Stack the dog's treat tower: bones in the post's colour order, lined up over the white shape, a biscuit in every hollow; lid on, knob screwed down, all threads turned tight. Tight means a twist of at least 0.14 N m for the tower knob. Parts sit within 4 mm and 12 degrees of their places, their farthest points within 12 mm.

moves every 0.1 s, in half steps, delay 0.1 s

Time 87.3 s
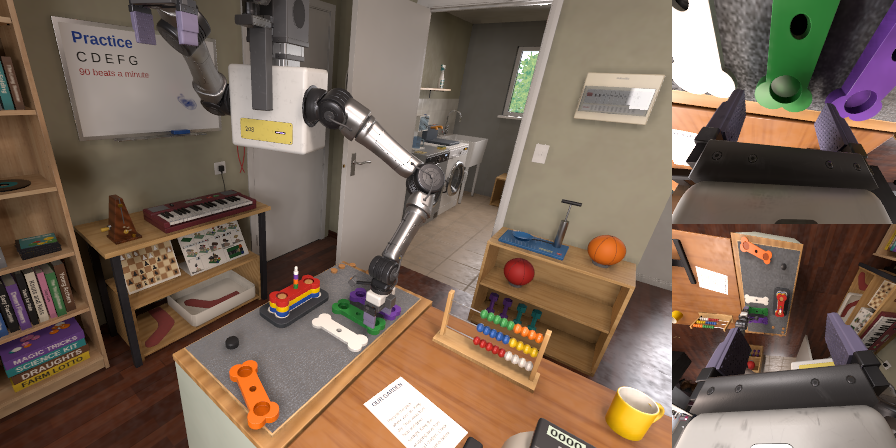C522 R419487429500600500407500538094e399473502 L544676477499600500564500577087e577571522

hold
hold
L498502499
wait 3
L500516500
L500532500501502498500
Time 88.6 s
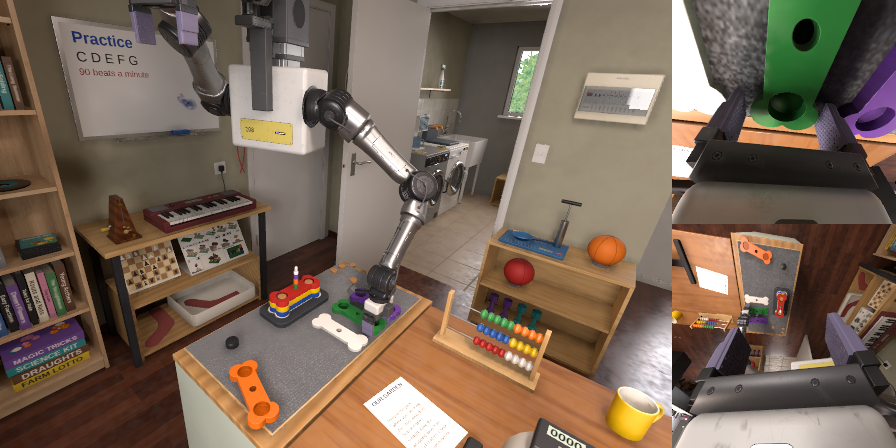C522 R419487429500600500407500538094e400474502 L543685477500600501564500576087e572578523

hold
hold
L500500500500500500477
hold
hold
hold
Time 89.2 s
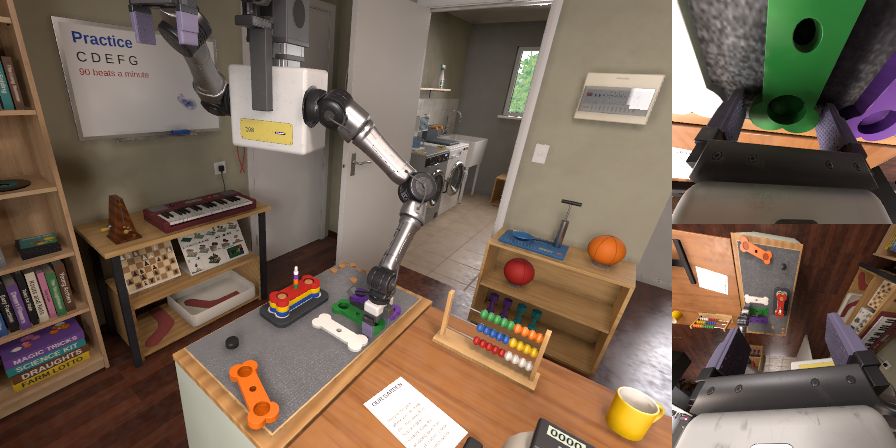C522 R419487429500600500407500538094e400474502 L543686476500600500565500576083e572579523

hold
hold
L498490501
L495470503
L490454506500494500500
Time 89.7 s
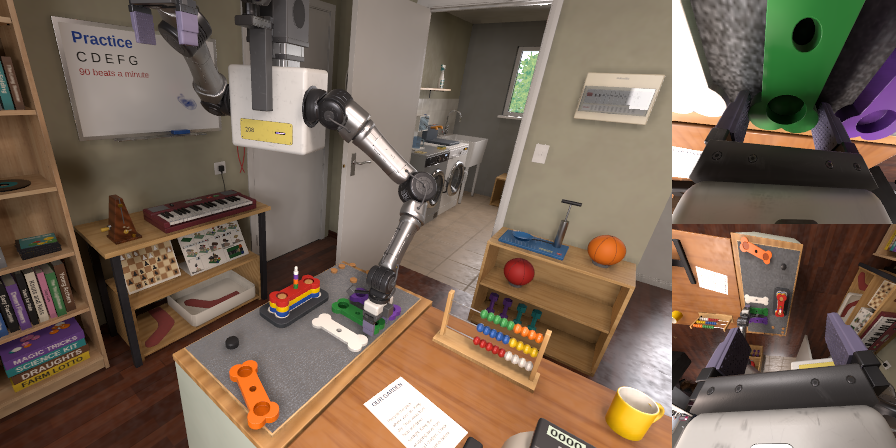C522 R419487429500600500407500538094e400474502 L543683477500600500564500576075e573577523

L482448512500486500500
L474454518499476502500
L474464518499468502500
L476470518500462500500
L474472518500460500500
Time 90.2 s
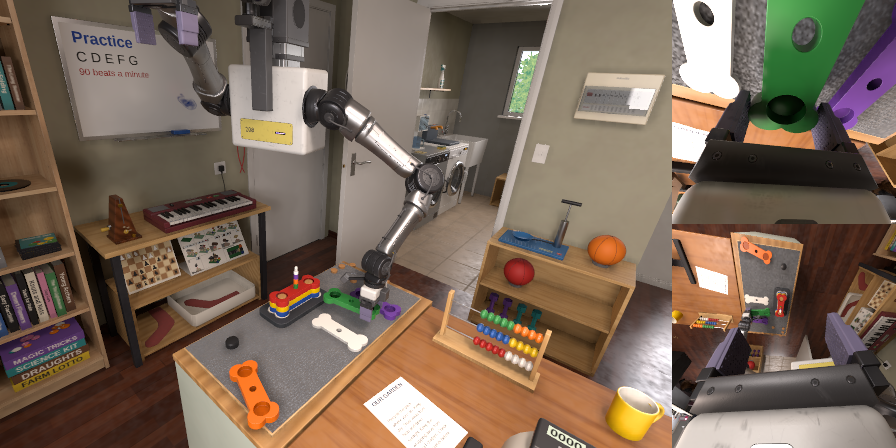C522 R419487429500600500407500538094e400474502 L538673480500600500548500588075e577572526

L474474518500460500500
L475476516502462501500e495510532
L472476517502462501500e493512533
L472476519499460502500
L472476517499460502500
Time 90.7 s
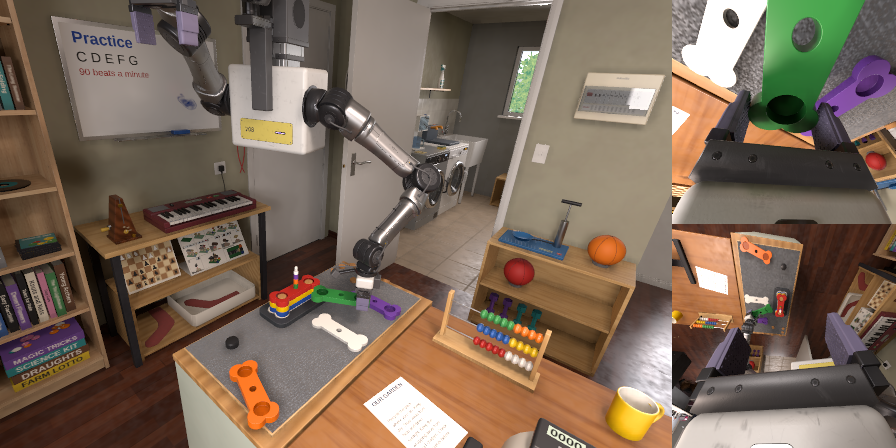C522 R419487429500600500407500538094e399473502 L530665485500600500510500599075e577574535

L474476518500460500500
L472476517500460500500
L471478521500460500500
L470478519500460500500
L470478519500462500500
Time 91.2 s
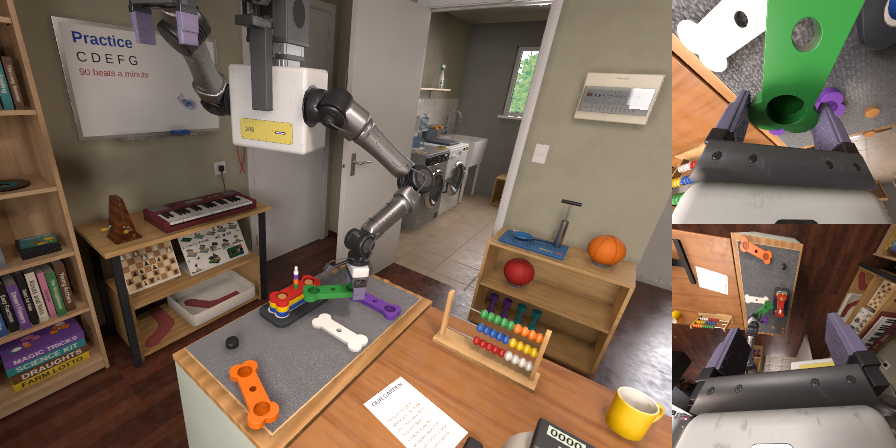C522 R419487429500600500407500538094e399473502 L524659490500600500477500597075e574577542

L472478519500462500500
L472478519499460502500
L472478517499460502500e469526543
L472478519500460500500
L471478521500462500500
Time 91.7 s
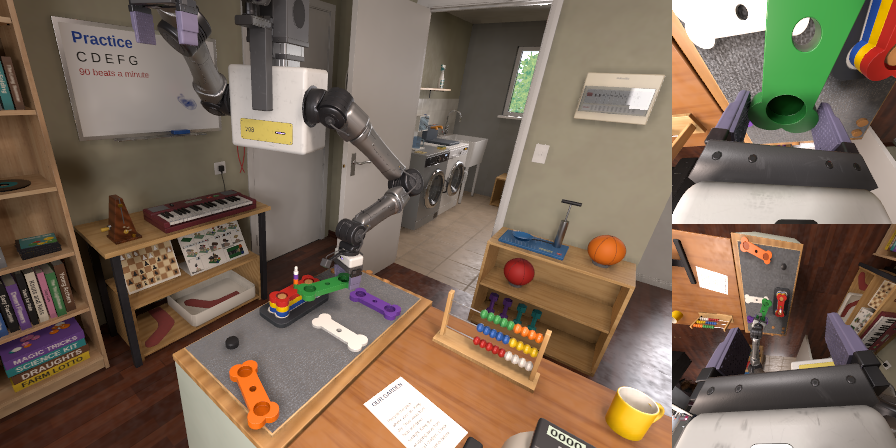C522 R419487429500600500407500538094e400474502 L516653496500600500441500581075e567584555

L469478521500464500500
L462474525500470500500
L450466532500478500500
L434458542500488500500
L422454551
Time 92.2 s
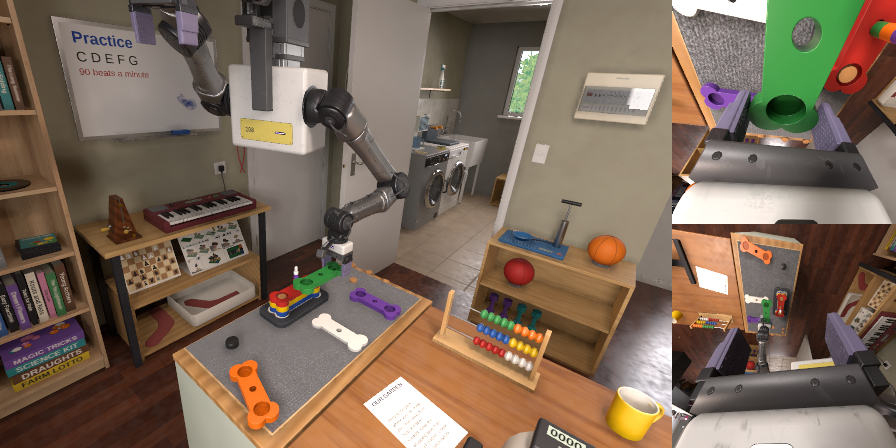C522 R419487429500600500407500538094e400474502 L506646502501600500424500565075e560588563

L417464554
L422482551
L439502541
L461518527
L480520513
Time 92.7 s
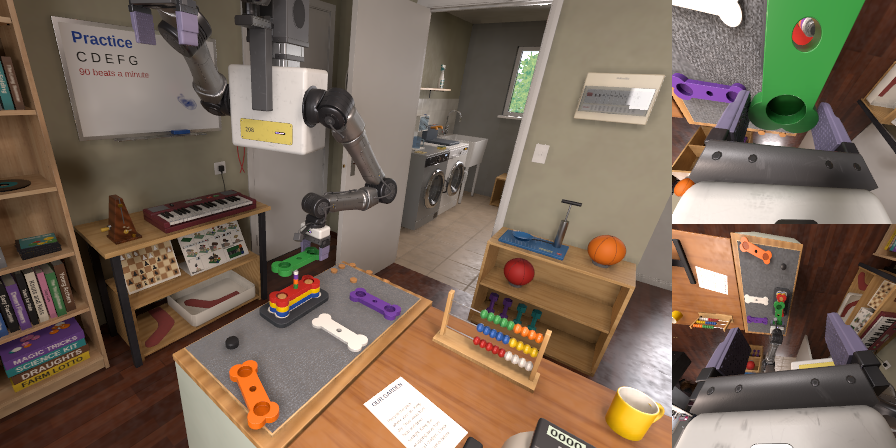C522 R419487429500600500407500538094e400474502 L488641515501600500423501564075e549594569

hold
L498502501
hold
hold
hold
L502500499
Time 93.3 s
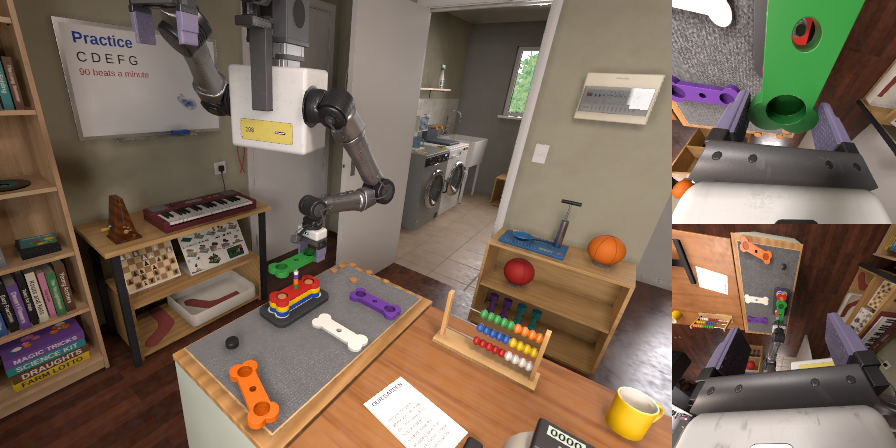C522 R419487429500600500407500538094e400474502 L486643516501600500423500564075e546595570

hold
L502500499
hold
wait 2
L500514500
L500528500
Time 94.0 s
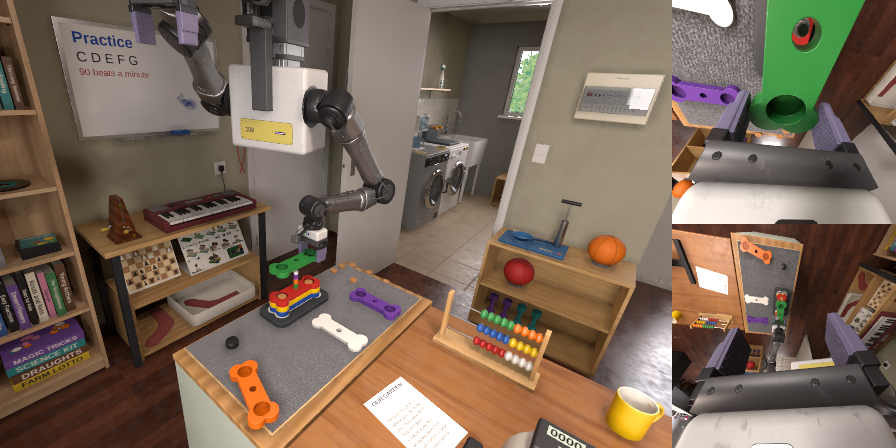C522 R419487429500600500407500538094e400474502 L486643516501600500423500564075e547595570

L500532500
L500526500
L500524500
L498528499
L500542500500498500500
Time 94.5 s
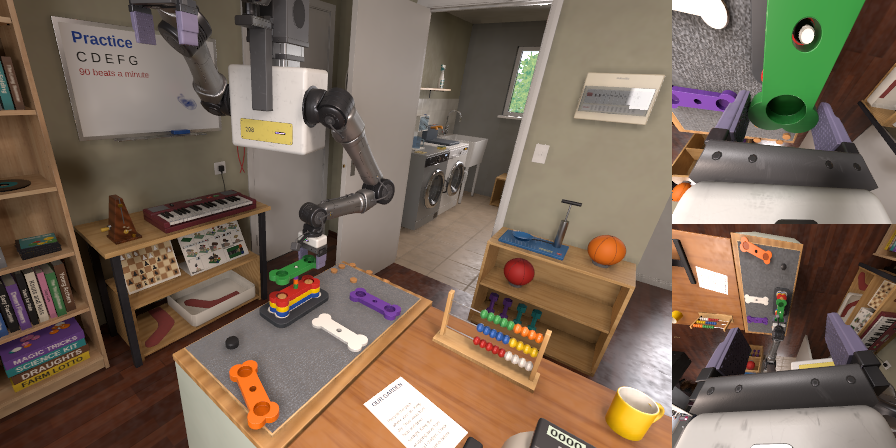C522 R419487429500600500407500538094e400474502 L486650516500600500423500564075e546595570

L500554500
L500556500
L500552500
L500538500
L501522498
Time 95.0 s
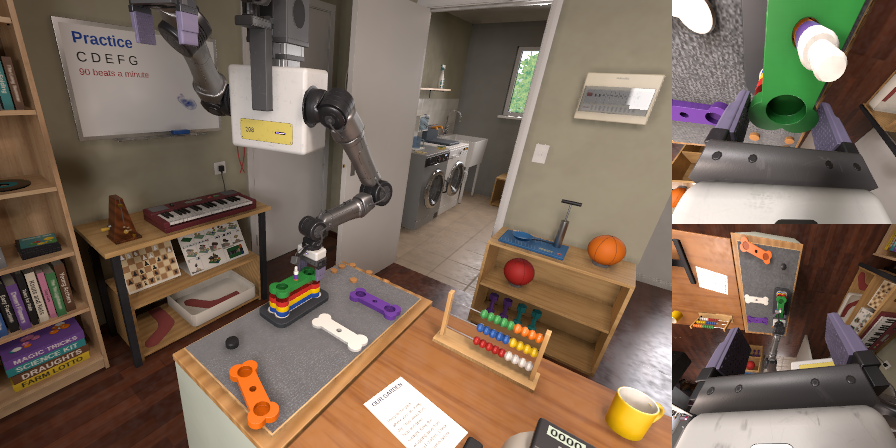C522 R419487429500600500407500538094e400474502 L486663516500600500423500564075e544597570

L501508498
hold
hold
L502502501500500500510
hold
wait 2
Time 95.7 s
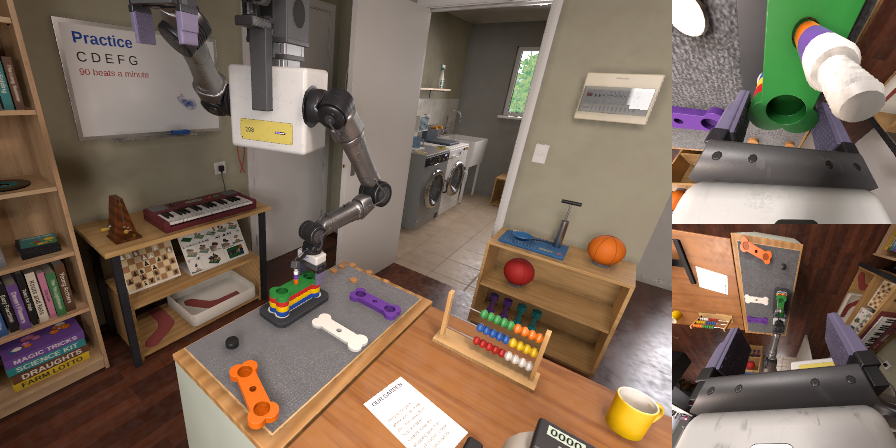C522 R419487429500600500407500538094e400474502 L486666516500600501423500564080e543597569

hold
hold
L498488499
L500470500
L504456507500502500460
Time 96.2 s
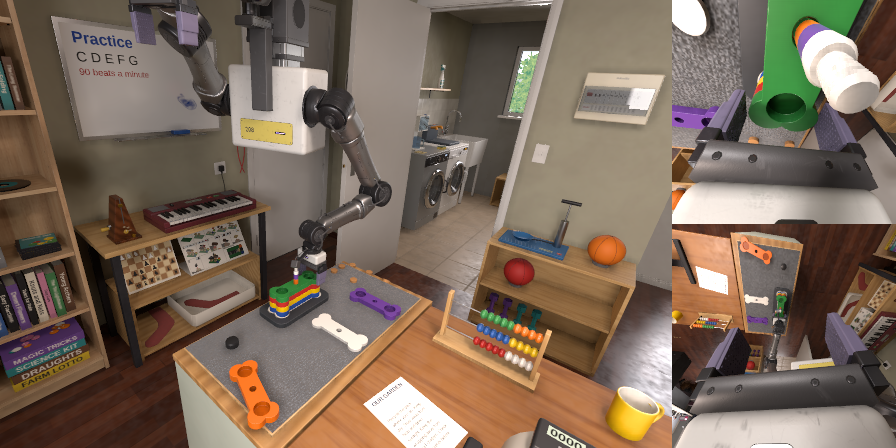C522 R419487429500600500407500538094e400474502 L486664516500600500423500564085e544597569

L510452524500506500460
L519464545500512500460e531466531
L527486561500522500500
L533510576500530500461
L537526583500534500500
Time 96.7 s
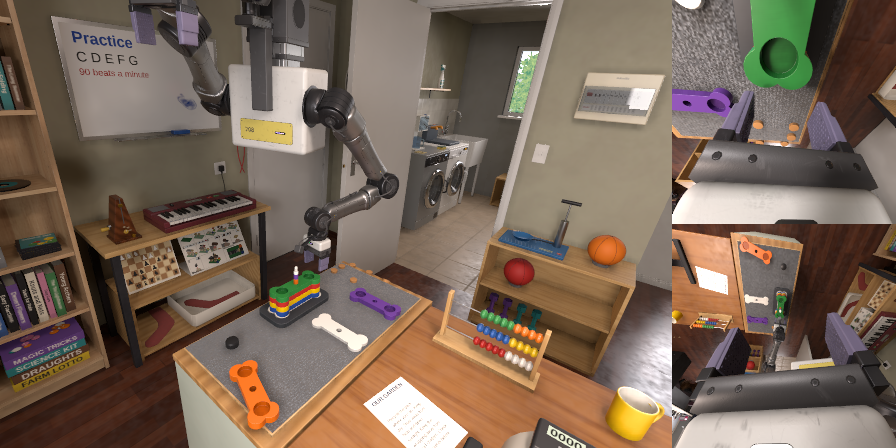C522 R419487429500600500407500538094e400473502 L491657526500600500431500573063e551590575

L538536587500536500500
L539542585500538500500
L537546583500538500500
L535546582500538500500
L534546580500534500500
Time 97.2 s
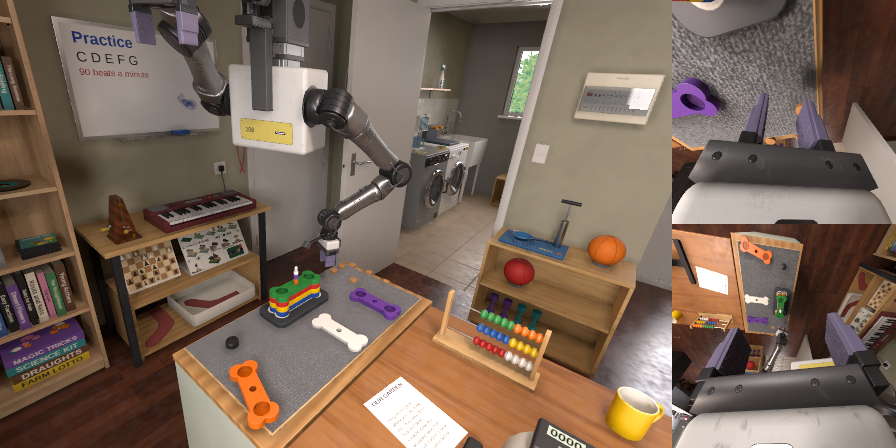C522 R419487429500600500407500538094e400473502 L501667548500600500459500591037e562578578

L532546573500530500500
L525542559500522500500
L517534538
L507524519
L502510507502500501500
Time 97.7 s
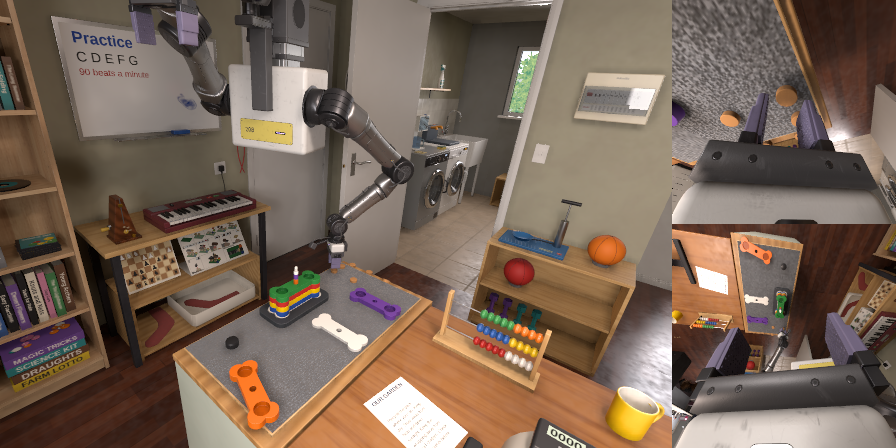C522 R419487429500600500407500538094e400473502 L508678563500600500478500597037e564575580

hold
hold
hold
hold
L498518499
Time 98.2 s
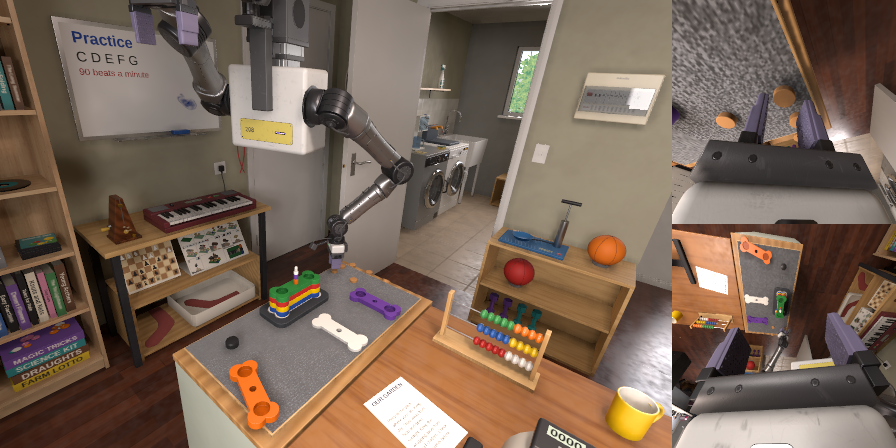C522 R419487429500600500407500538094e400473502 L508678564500600500478500597037e564575579

L498534499
L498534499
L502522501
hold
hold
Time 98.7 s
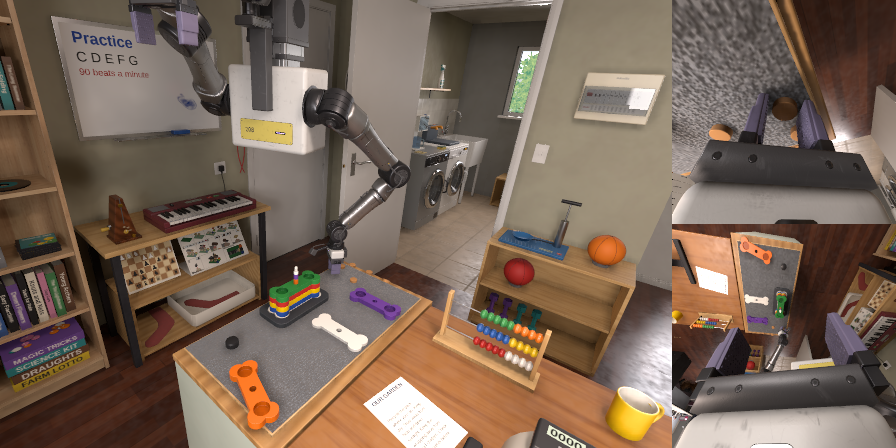C522 R419487429500600500407500538094e400473502 L508685564500600500478500597037e561579579

L500500500
L500500500498500499490
hold
L499500502500500500500
hold
L501492498
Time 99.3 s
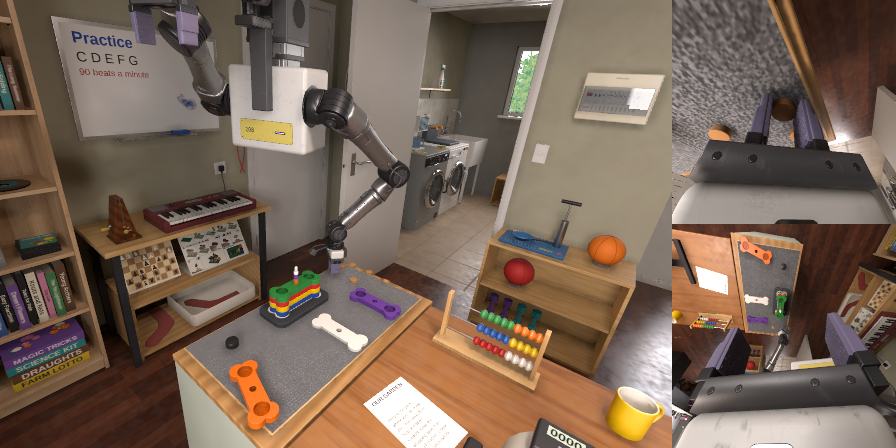C522 R419487429500600500407500538094e400473502 L508685564500600500478500597029e561579579

L497474495
L491456481
L482444460
L473436439
L468434427
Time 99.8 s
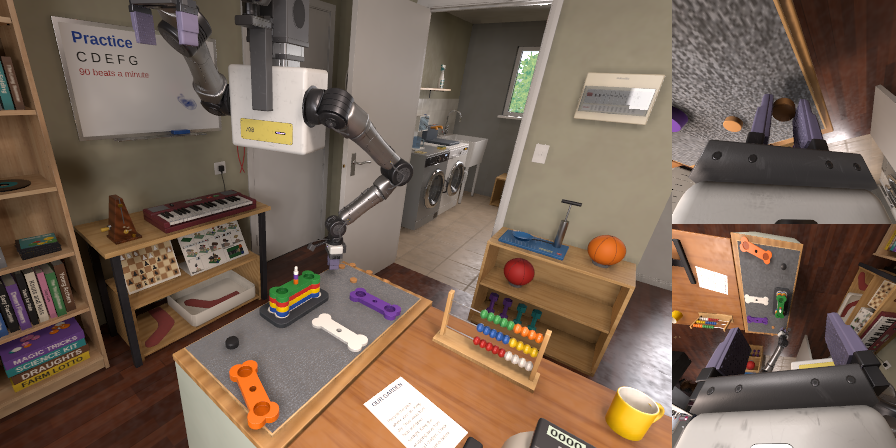C522 R419487429500600500407500538094e400473502 L505675558500600500478500597027e565576577

L464436421
L463440417
L461446415
L459456410
L457472407
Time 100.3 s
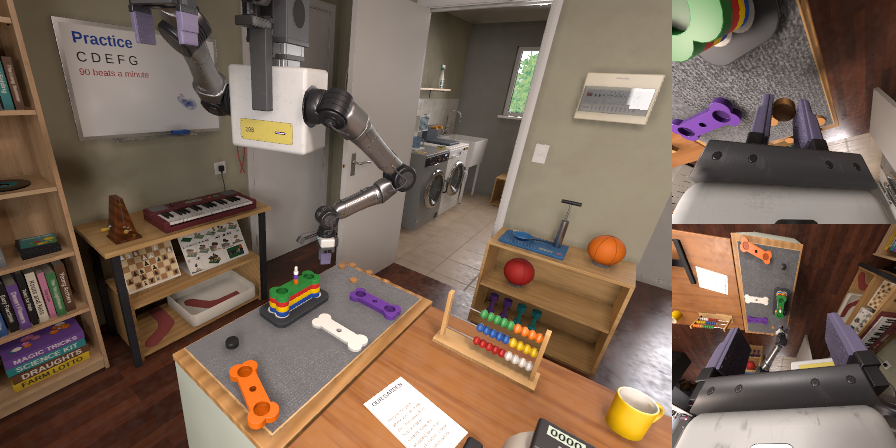C522 R419487429500600500407500538094e400473502 L495659537500600500478500598027e564583566

L458490405
L461506415
L466516428
L477520454
L490524476
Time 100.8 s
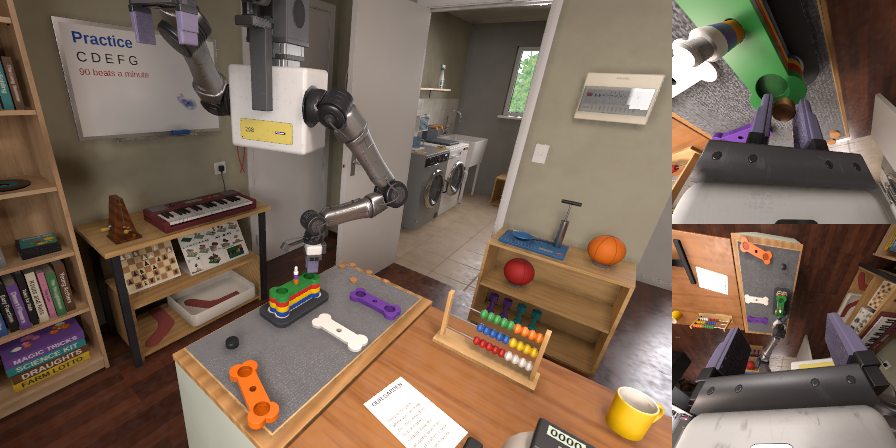C522 R419487429500600500407500538094e400473502 L485659516500600500478500598027e554595554

L498520493
L500510500
hold
L500500500
hold
L500500500500500500510
hold
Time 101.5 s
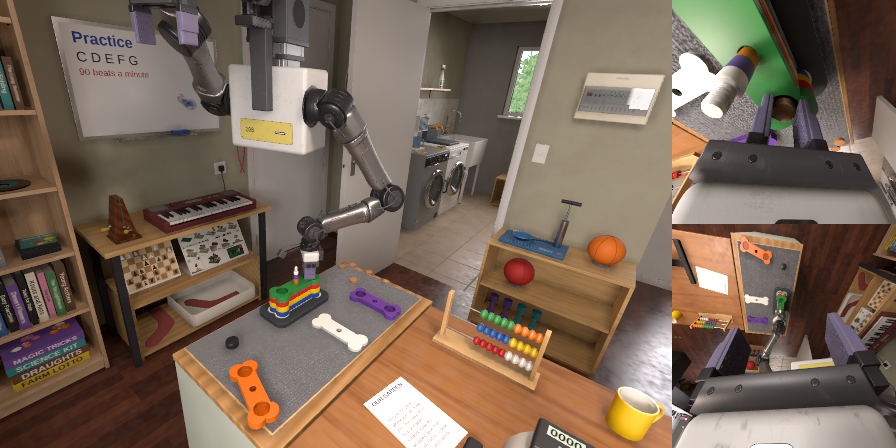C522 R419487429500600500407500538094e400473502 L484662514500600500478500598027e553596553

hold
hold
hold
hold
hold
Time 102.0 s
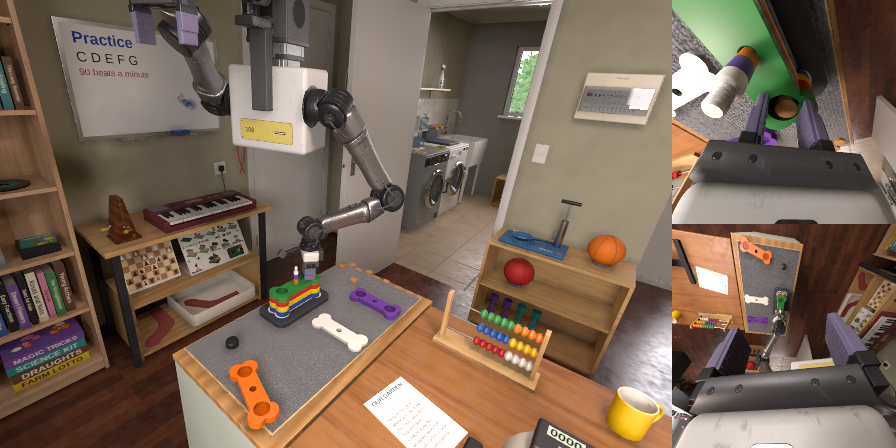C522 R419487429500600500407500538094e400473502 L484662514500600500478500598037e553596553

hold
L500494500499500504463
L498488499497500510500
L496486499496500515500
L494490500496500522500
L492494500493500525500
L489498501493500527500
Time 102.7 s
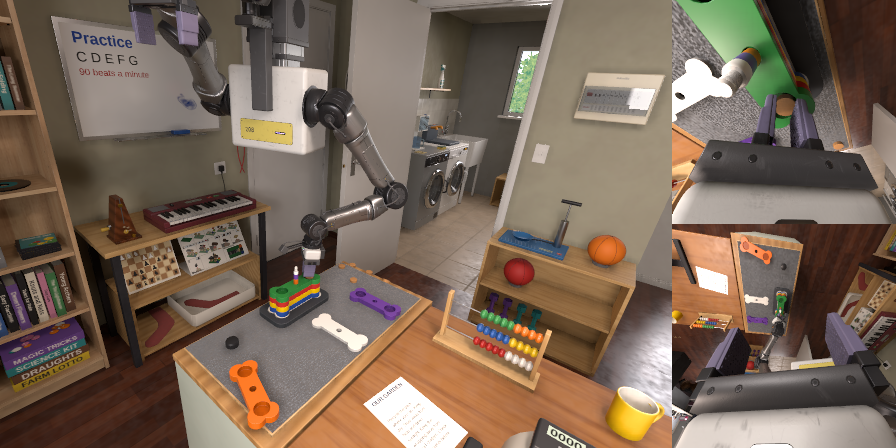C522 R419487429500600500407500538094e400473502 L483660514489599498478500598016e557593554

L489500503493500525500
L491502502497500520500
L496506499
L498512499
L499512502
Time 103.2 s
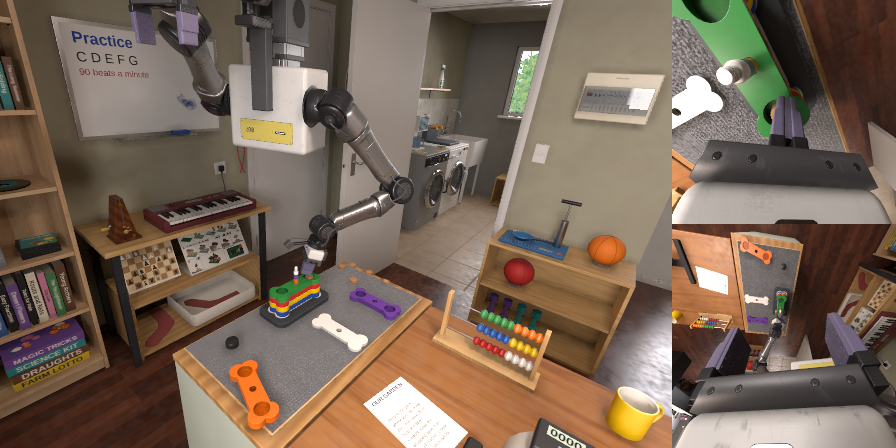C522 R419487429500600500407500538094e400473502 L481660514471596494478500597000e561589555

L500510500
hold
hold
L499502498
L497500495
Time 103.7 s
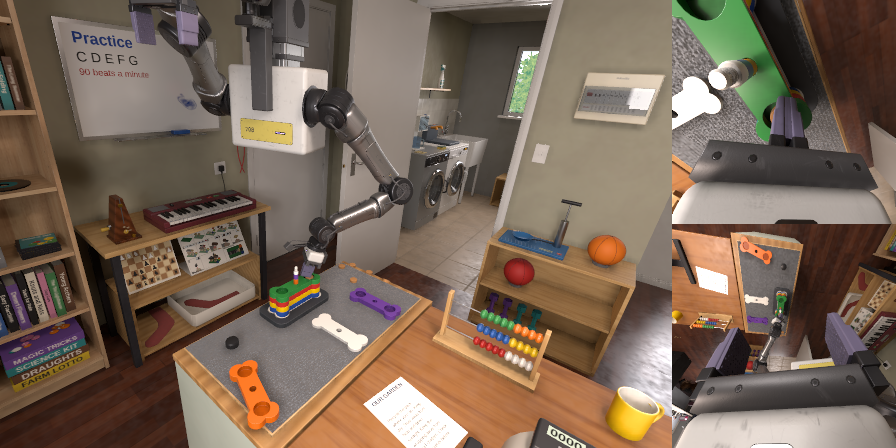C522 R419487429500600500407500538094e400473502 L481662514471596494478500597000e560590555

L496500493
L495500495
L497502497
L499500498
L500494500
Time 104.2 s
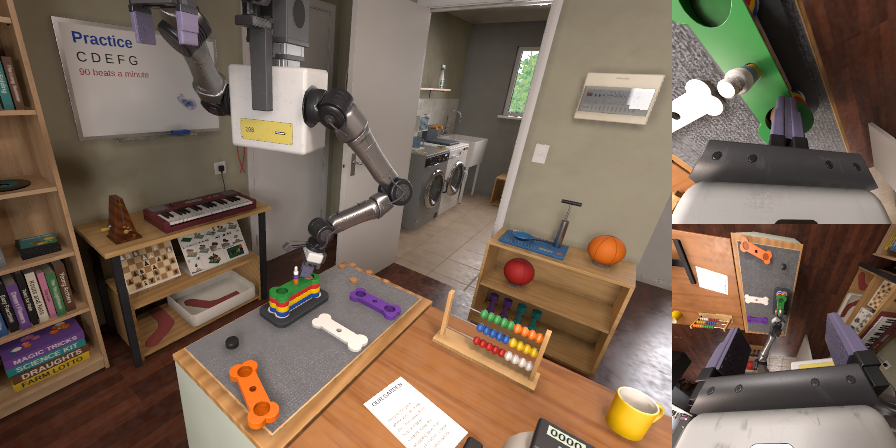C522 R419487429500600500407500538094e400473502 L480662513472596494478500597000e560590555

L502488501500500500537
L506488502500500492500
L508494500502500484500
L508498502506500477500e479516502
L512498503507500473500
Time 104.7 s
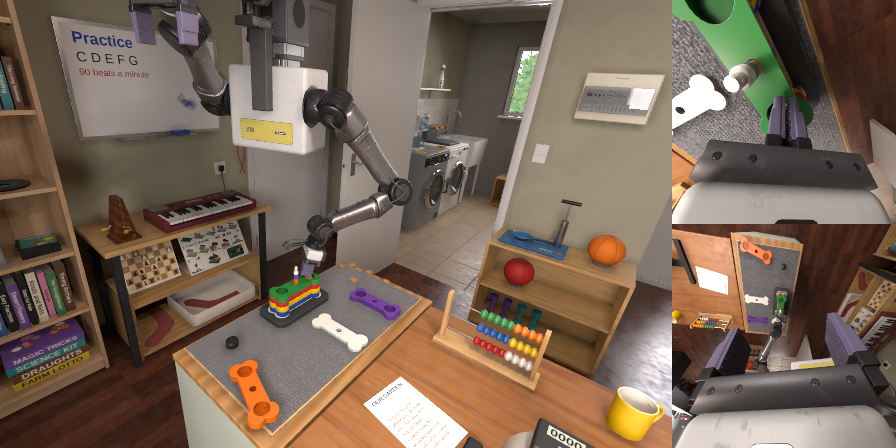C522 R419487429500600500407500538094e400473502 L481660513477597494478500597008e559591554

L511500505507500473500
L512502503504500476500
L508504502505500483500
L504506501503500488500
L502506501
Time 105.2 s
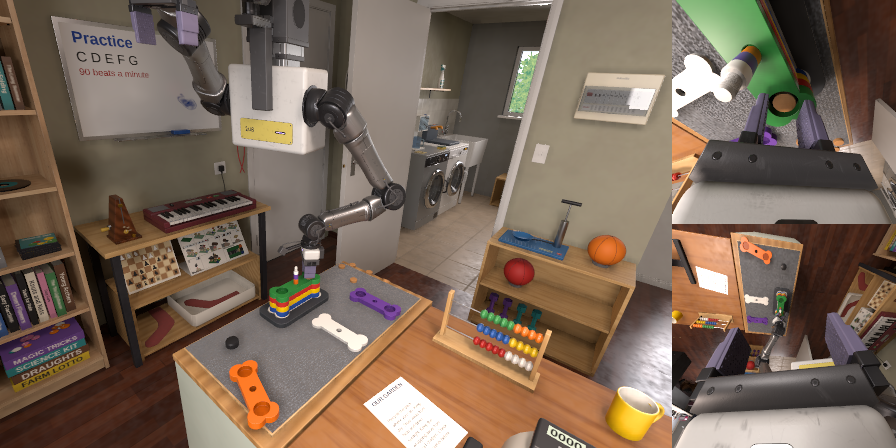C522 R419487429500600500407500538094e399473502 L484660514499600500478500598037e553596553

hold
hold
hold
L511490511
L524480525500502500500
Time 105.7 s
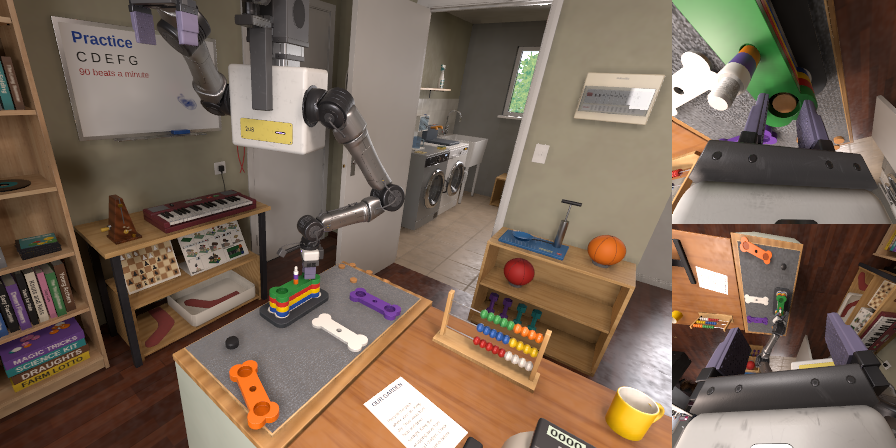C522 R419487429500600500407500538094e399473502 L484661514500600500478500598037e553596553

L548482544500508500500
L564494555500514500500
L578506563500520500500
L582518564500524500500
L584528565500524500500
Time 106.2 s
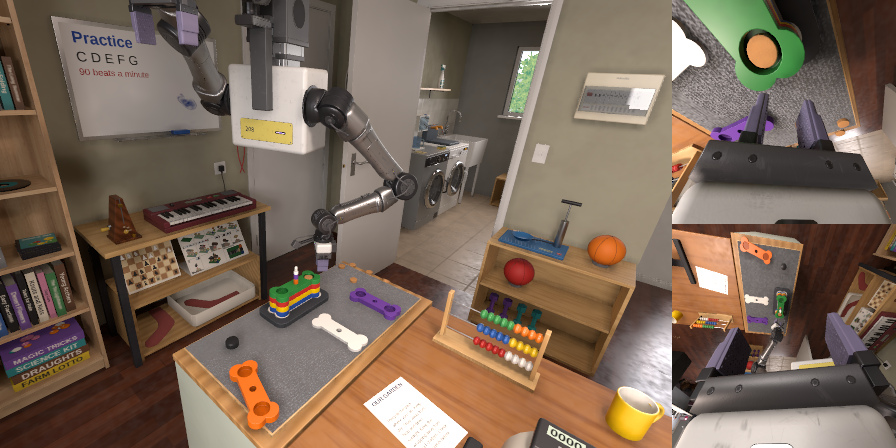C522 R419487429500600500407500538094e399473502 L497658525500600500487500599037e567583557

L584534563500524500500
L582540562500524500500
L578544557500524500500
L567550550500520500500
L556554538500516500500
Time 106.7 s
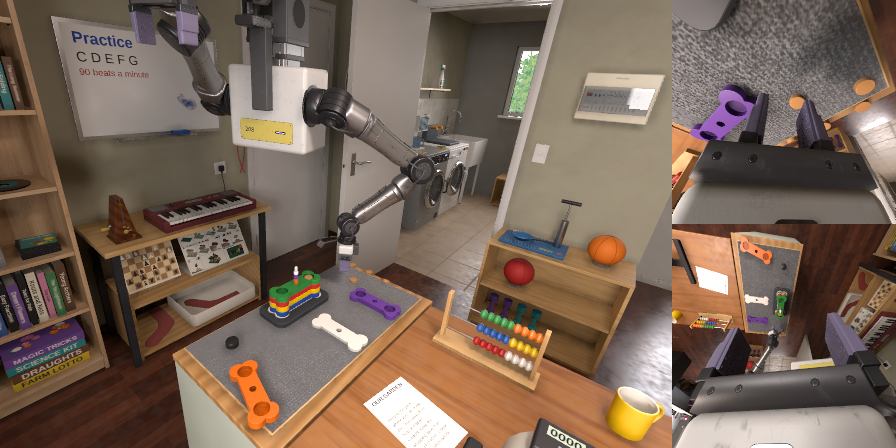C522 R419487429500600500407500538094e399473502 L519668541500600500509500600037e579568557

L534548526
L515536513500504500500
L503520503
L502508501
hold
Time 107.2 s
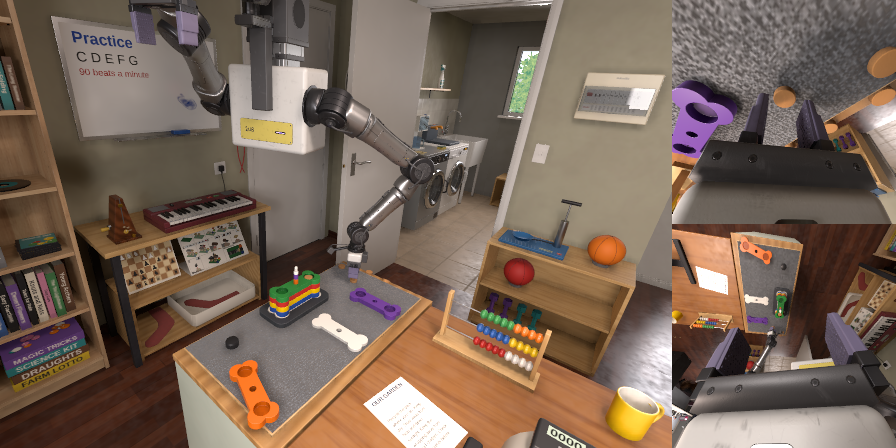C522 R419487429500600500407500538094e399473502 L528678547499600500517501599037e578568558

hold
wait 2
L500516500
L500532500
L498532499
L498522499
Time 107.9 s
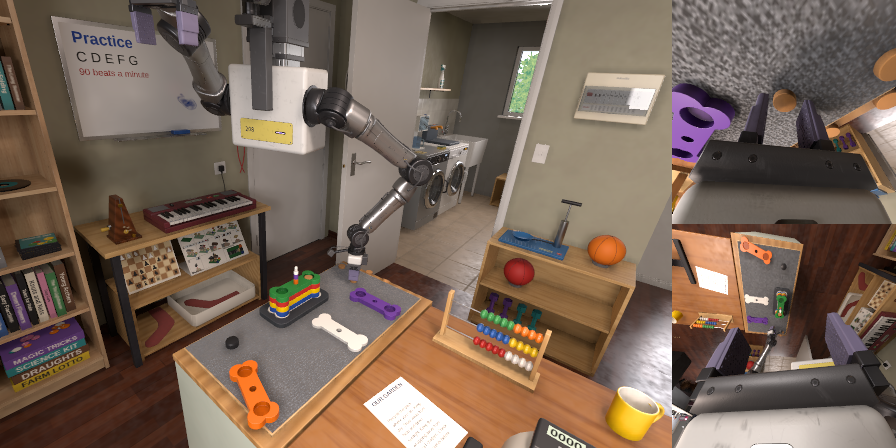C522 R419487429500600500407500538094e399473502 L528683547500600500517500599037e576572559

hold
L500504500
hold
L500500500501500498490
hold
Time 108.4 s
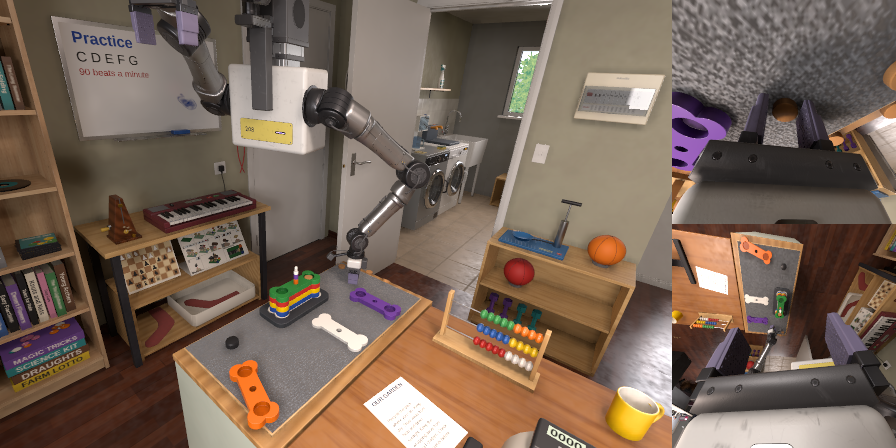C522 R419487429500600500407500538094e399473502 L528685547500600500517500599037e575573559

L499500502500500500500
hold
hold
hold
L499490498
L497472495
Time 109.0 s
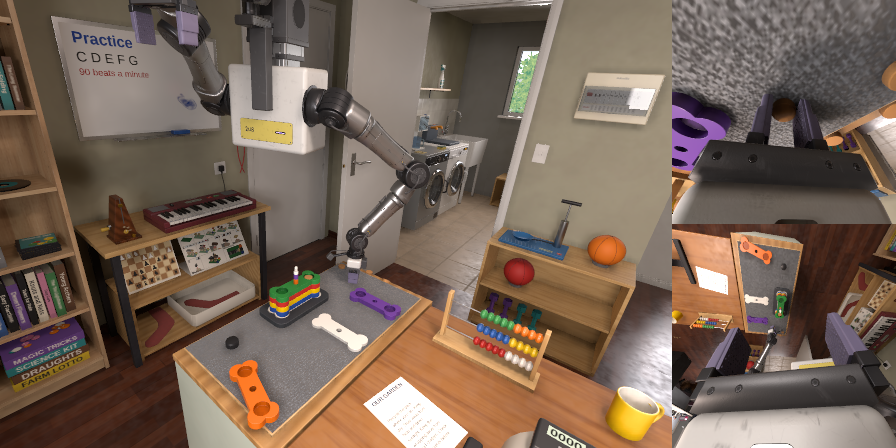C522 R419487429500600500407500538094e399473502 L528685547500600500517500599028e575573559

L489456478500496500500
L475450454500490500500
L462452434500482500500
L458460426500472500500e495514488
L458468426500464500500
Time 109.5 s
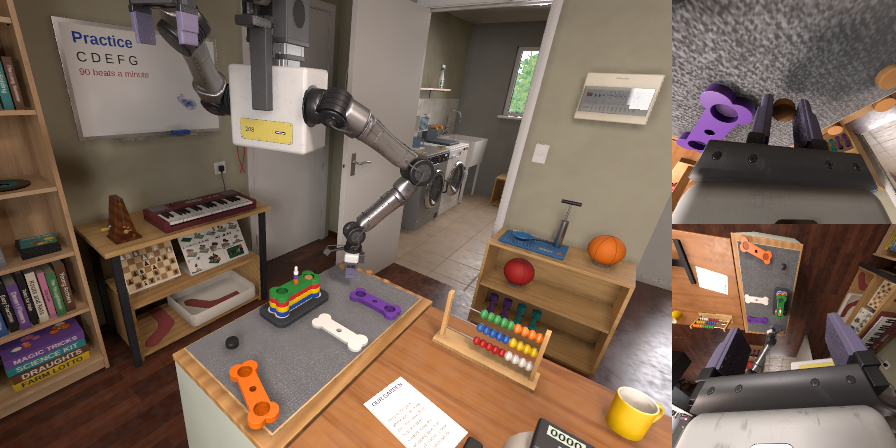C522 R419487429500600500407500538094e399473502 L523674539500600500510500599027e578570555

L457472430500462500500
L458474426500462500500
L458478426499462502500
L458478426499462502500
L458478426500462500500
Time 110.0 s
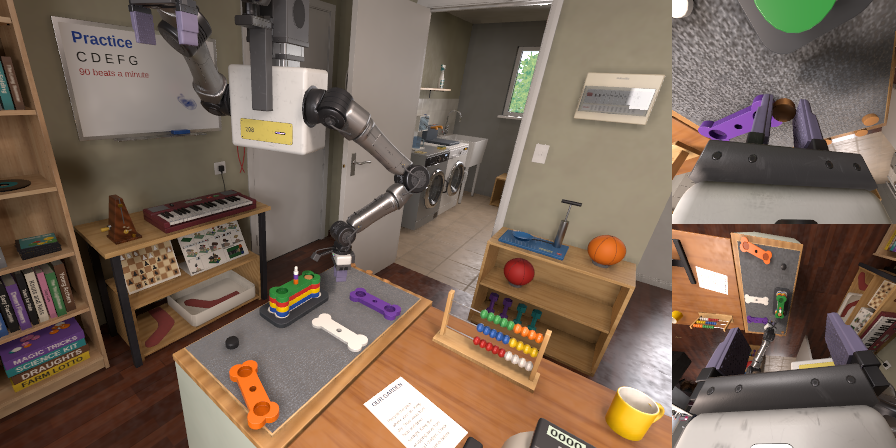C522 R419487429500600500407500538094e400473502 L511667520500600500476500597027e572578553

L456478428500464500500
L453480431500464500500
L451478430500462500500
L448478434500462500500
L445478437500464500500
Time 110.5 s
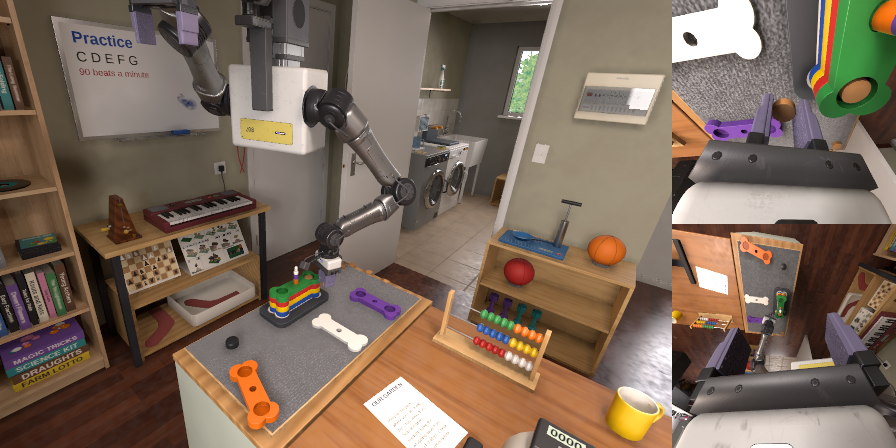C522 R419487429500600500407500538094e400473502 L498661499500600500442500582027e557594548

L439478444500464500500
L432478454500462500500
L426478467500462500500
L417484483498464499500
L413490501498466499500
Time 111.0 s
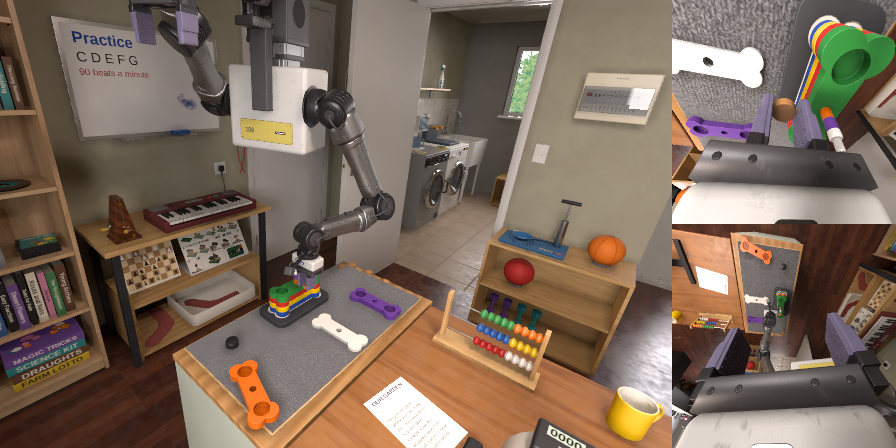C522 R419487429500600500407500538094e400473502 L482655488500600501420499560027e541604544

L416506510500472500500
L435526509500482500500
L461536506500490500500
L482536503
L498526501
